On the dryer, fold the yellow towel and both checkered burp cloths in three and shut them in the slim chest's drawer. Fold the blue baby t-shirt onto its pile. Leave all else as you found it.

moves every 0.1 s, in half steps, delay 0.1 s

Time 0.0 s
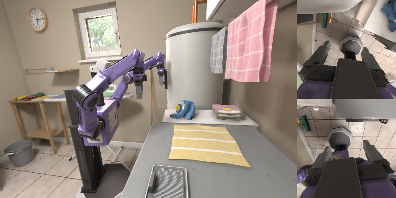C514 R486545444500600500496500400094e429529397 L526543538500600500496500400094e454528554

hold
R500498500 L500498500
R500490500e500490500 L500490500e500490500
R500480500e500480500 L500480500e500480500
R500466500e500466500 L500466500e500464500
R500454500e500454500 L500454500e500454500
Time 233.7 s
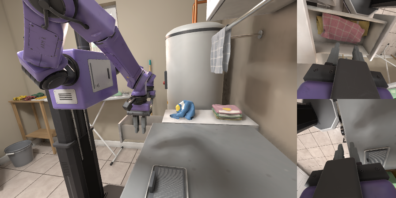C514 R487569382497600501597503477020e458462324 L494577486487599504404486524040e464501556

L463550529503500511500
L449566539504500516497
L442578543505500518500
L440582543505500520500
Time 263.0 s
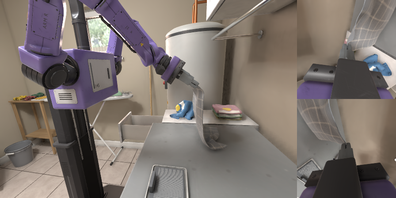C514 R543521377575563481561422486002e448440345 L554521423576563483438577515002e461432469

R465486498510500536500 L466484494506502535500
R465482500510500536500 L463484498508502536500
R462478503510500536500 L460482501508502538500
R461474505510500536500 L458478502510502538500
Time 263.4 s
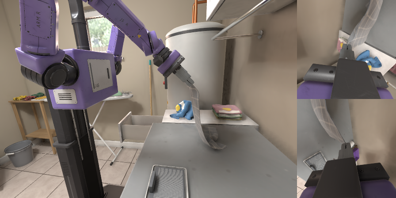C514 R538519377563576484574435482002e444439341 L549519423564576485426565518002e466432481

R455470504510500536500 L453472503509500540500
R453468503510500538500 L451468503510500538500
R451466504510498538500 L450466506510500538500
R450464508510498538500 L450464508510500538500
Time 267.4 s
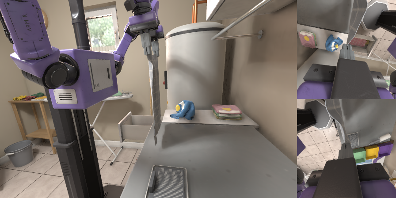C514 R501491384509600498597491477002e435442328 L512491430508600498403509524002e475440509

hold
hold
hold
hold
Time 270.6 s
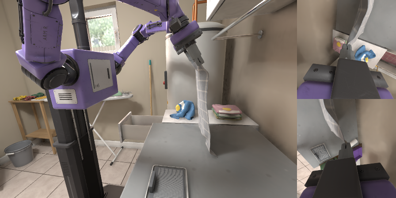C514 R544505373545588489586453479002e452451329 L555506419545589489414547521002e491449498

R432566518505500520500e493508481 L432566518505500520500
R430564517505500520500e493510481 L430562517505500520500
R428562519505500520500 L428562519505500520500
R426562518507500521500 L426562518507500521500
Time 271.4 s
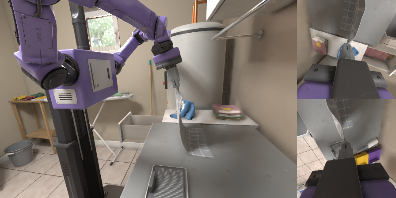C514 R523524378526596494594473478002e450453325 L534525424527596494407527523002e490449503

R430564517506500523500e505514489 L430564517505500524500
R432564518505500524500e508518488 L432564518507500525500
R431566515507500525500 L432566518507500525500
R433566516507500527500 L435566516507500527500
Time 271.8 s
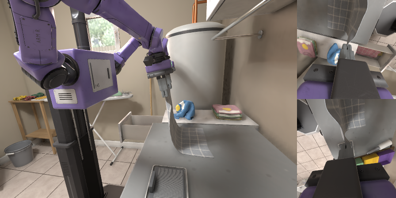C514 R513534381515599496596484477002e451455323 L524535427515599497404515523002e492451504

R433566516507500527500 L435566516507500527500
R432568518507500527500 L435566516507500527500
R434568518507500527500 L435566516505500526500e524528497
R435568516507500527500 L435566516507500527500e526530497
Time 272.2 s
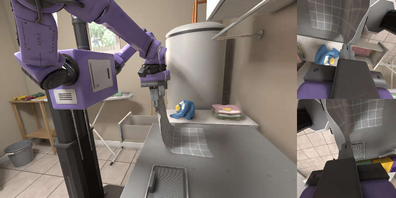C514 R502545383500600500597500477002e453458322 L513546429500600500403500523002e495454503

R435566516507500527500 L437566517507500527500
R435566516507500527500 L437566517507500527500
R437566515507500525500e524534495 L439564516507500525500
R444558513506500523500e523534494 L446556514506500523500
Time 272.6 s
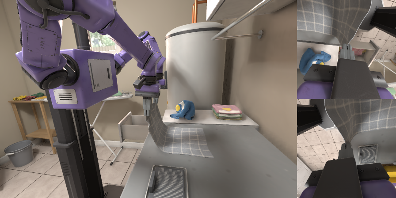C514 R493554385488599502597512477002e457462322 L505555431488599503404487523002e499459502

R455546510505500518500 L457544511503500518500
R471530506 L471530506
R484516504 L484516504500500506500
hold
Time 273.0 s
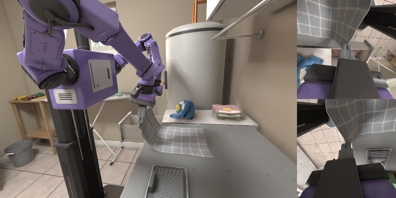C514 R488560386480598504595520478002e459466322 L500560433480598505405480523002e501462501

hold
L500500500
hold
R500500500501500502500
R498506501502500507500 L499506502503500505500
R498516501503500511500 L498512506503500511500
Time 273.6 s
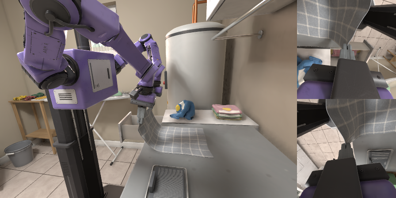C514 R487560387480598505595521478002e459466322 L499561433480598505405479523002e501462501

R496528501505500520500 L496524507505500520500
R496538501507500527500 L495534509507500527500
R498546501508500529500 L498542508508500531500
R502548501508500531500 L501546504508500531500
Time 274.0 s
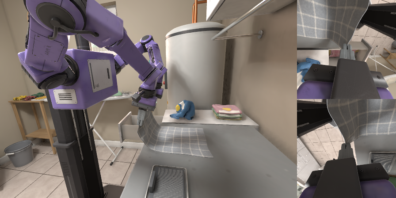C514 R487564387470595507593531478002e463471323 L499564434471595507407470522002e504467499

R509548498508500529500 L508548500508500531500
R516546496508500529500 L514546496508500529500
R520542495507500527500 L520542495507500527500
R527538493507500525500 L525538493505500524500e522562473
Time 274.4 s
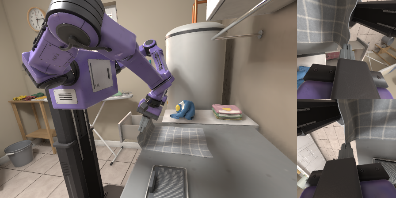C514 R489572386454588511586547480002e469478326 L500572434454588512414453521002e508476494

R531532492507500521500 L531532492504500522500
R536528492505500520500 L536528492505500520500
R540524491505500518500e528548525 L540526491505500520500
R545522490505500520500e529552529 L543524489505500520500
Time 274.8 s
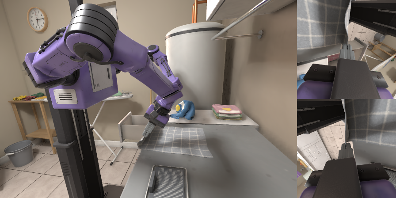C514 R493576385445583513581556481002e474485329 L505576433445583513420444519002e511484490

R547522489505500518500 L545522488505500520500
R547520489505500518500 L545520488505500518500
R547520489504500516500 L545520488504500516500
R547520489503500511500 L545520490503500511500
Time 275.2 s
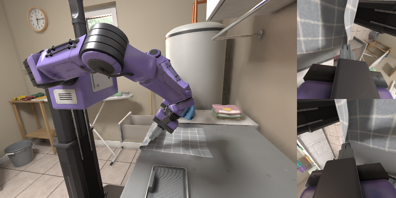C514 R500579384437577515575564483002e478493334 L512579431437576515426435518002e512492483

R547520489502500509500 L545520488502500507500
R547520489 L545520488503500505500
R550520487501500504500 L547518489501500504500
R550518487501500504500 L547518489501500504500
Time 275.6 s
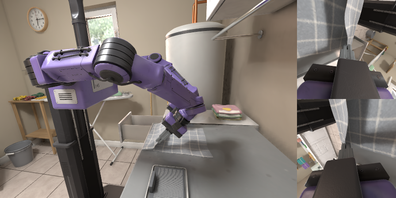C514 R507582382434573515571568483002e481498340 L518582429434573516429432517002e512498477

R550516487 L548518487501500504500
R549516489501500504500 L547516489
R543512489 L543514489501500502500
R536510492501500502500 L534510491501500502500
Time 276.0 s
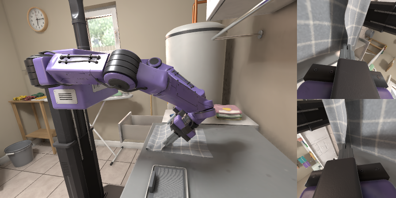C514 R515585380432572516570570483002e483505348 L526585428432571516430430517002e510506469

hold
R511504497 L511504497
hold
hold
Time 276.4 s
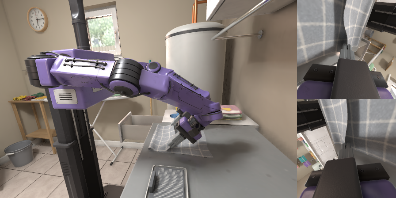C514 R518586379431571516569570484002e484508351 L529586427431571517431429516002e508510465

hold
hold
R500500500500500500510 L498500499500500500510
R500500500500500500507 L498498499500500500507
R500498500
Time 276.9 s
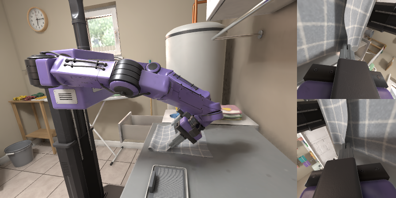C514 R518586379432571516569570484012e484508351 L529586427431571517431429516012e508510465

hold
R500498500500500500514 L502498501500500500514
R502496501 L502496501
R504494499500500500510 L504494499
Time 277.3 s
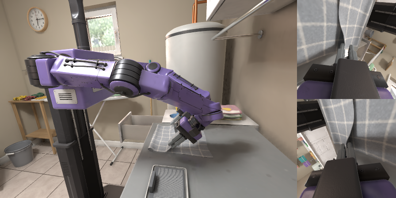C514 R518586379432571516569570484022e484508351 L529585427431571517431429516022e508510465

R511490497499500496500 L509490498499500496500
R516486496498500493500 L518486497498500493500
R525482493497500489500 L525482493497500489500
R531478492497500489500 L531478492497500489500
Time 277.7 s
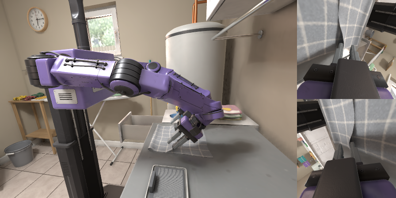C514 R520584379433573516571568483023e484507351 L531584426433573516429431517022e509509465

R533478493497500489500 L532478491497500489500
R529480494 L529480494
R520486495 L520486495
L511492497499500498500
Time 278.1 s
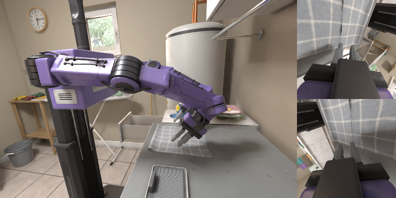C514 R525581378437576515574565482023e484506353 L535581425437576515426435518022e508508464

R504496499501500498500
hold
hold
R500500500
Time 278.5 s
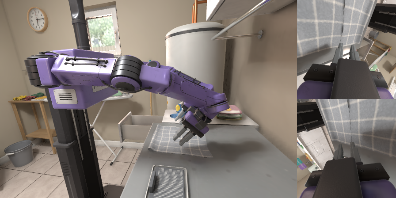C514 R525580377437577515575564483023e484505353 L536580425437576515426435518022e508508463

L502500501501500498500
R507496498498500493500 L506496500500500494500
R514492496496500486500 L516492496498500487500
R528486491493500475500 L529486494495500476500
